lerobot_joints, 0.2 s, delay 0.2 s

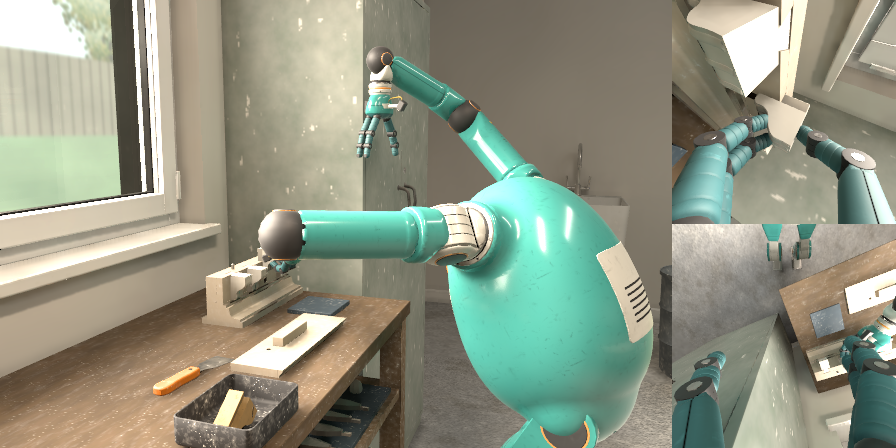R joints 154 47 -79 70 127 -115 -24, 437 -55 398, 0 0 -100, 0 100 0, 126, tips 0 -75 146, 12 74 147, -12 74 147. L joints 86 85 -67 127 -164 40 99, 607 176 137, 87 -37 -33, 40 13 91, 25, tips 0 21 145, 12 -22 146, -12 -19 146. Torso joints 402. Base. Camera -485 1278 448, 62 -77 -15, -78 -63 0
{"right_j1.pos": 154.2, "right_j2.pos": 47.5, "right_j3.pos": -78.7, "right_j4.pos": 70.4, "right_j5.pos": 127.4, "right_j6.pos": -115.2, "right_j7.pos": -23.9, "right_grip.pos": 100, "right_thumb_x.pos": 0.0, "right_thumb_y.pos": -74.9, "right_thumb_z.pos": 145.6, "right_index_x.pos": 11.5, "right_index_y.pos": 73.6, "right_index_z.pos": 146.7, "right_middle_x.pos": -11.5, "right_middle_y.pos": 73.6, "right_middle_z.pos": 146.7, "left_j1.pos": 86.4, "left_j2.pos": 85.2, "left_j3.pos": -67.2, "left_j4.pos": 127.5, "left_j5.pos": -164.0, "left_j6.pos": 40.2, "left_j7.pos": 98.6, "left_grip.pos": 20, "left_thumb_x.pos": 0.0, "left_thumb_y.pos": 21.3, "left_thumb_z.pos": 144.8, "left_index_x.pos": 11.5, "left_index_y.pos": -22.3, "left_index_z.pos": 146.4, "left_middle_x.pos": -11.5, "left_middle_y.pos": -19.4, "left_middle_z.pos": 146.1, "t1.pos": 402.3, "forward.pos": 0.0, "left.pos": 0.0, "turn_left.pos": 0.0}

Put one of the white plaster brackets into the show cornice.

{"right_j1.pos": 154.1, "right_j2.pos": 47.4, "right_j3.pos": -78.7, "right_j4.pos": 70.4, "right_j5.pos": 127.4, "right_j6.pos": -115.2, "right_j7.pos": -23.9, "right_grip.pos": 100, "right_thumb_x.pos": 0.0, "right_thumb_y.pos": -74.9, "right_thumb_z.pos": 145.6, "right_index_x.pos": 11.5, "right_index_y.pos": 73.6, "right_index_z.pos": 146.8, "right_middle_x.pos": -11.5, "right_middle_y.pos": 73.6, "right_middle_z.pos": 146.8, "left_j1.pos": 67.7, "left_j2.pos": 78.3, "left_j3.pos": -49.1, "left_j4.pos": 126.0, "left_j5.pos": -164.4, "left_j6.pos": 42.9, "left_j7.pos": 88.5, "left_grip.pos": 8, "left_thumb_x.pos": 0.0, "left_thumb_y.pos": 2.2, "left_thumb_z.pos": 136.8, "left_index_x.pos": 11.5, "left_index_y.pos": -5.2, "left_index_z.pos": 140.5, "left_middle_x.pos": -11.5, "left_middle_y.pos": -4.8, "left_middle_z.pos": 141.0, "t1.pos": 402.8, "forward.pos": -0.1, "left.pos": -0.1, "turn_left.pos": 0.0}
